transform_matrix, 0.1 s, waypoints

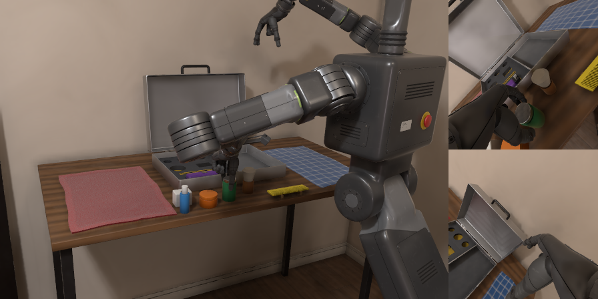R 586 -150 488, 0 0 -100, 100 0 0, 96, tips 15 -12 123, 23 106 124, 6 106 125, -10 40 66, -22 39 60. L 373 200 62, 0 0 -100, -88 47 0, 54, tips 15 -12 125, 24 -81 126, 6 -82 125, -10 -40 66, -22 -39 60. Base. Camera -552 1003 560, 73 -61 -30, -63 -77 4
right matrix: -0.001 1.000 -0.003 0.586 1.000 0.001 -0.003 -0.150 -0.003 -0.003 -1.000 0.488; gripper: 0.096; thumb: 0.015 -0.012 0.123; index: 0.023 0.106 0.124; middle: 0.006 0.106 0.125; ring: -0.010 0.040 0.066; little: -0.022 0.039 0.060
left matrix: -0.469 -0.883 0.004 0.373 -0.883 0.469 0.003 0.200 -0.005 -0.002 -1.000 0.062; gripper: 0.054; thumb: 0.015 -0.012 0.125; index: 0.024 -0.081 0.126; middle: 0.006 -0.082 0.125; ring: -0.010 -0.040 0.066; little: -0.022 -0.039 0.060
base: 0.000 0.000 0.000

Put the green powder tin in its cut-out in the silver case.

right matrix: 0.000 1.000 -0.001 0.585 1.000 0.000 -0.001 -0.150 -0.001 -0.001 -1.000 0.489; middle: 0.005 0.106 0.125; little: -0.021 0.039 0.060
left matrix: -0.461 -0.887 -0.006 0.373 -0.887 0.461 -0.002 0.200 0.004 0.004 -1.000 0.062; gripper: 0.044; thumb: 0.015 -0.018 0.125; index: 0.024 -0.076 0.126; middle: 0.006 -0.077 0.125; little: -0.021 -0.039 0.060
base: 0.001 0.000 0.000
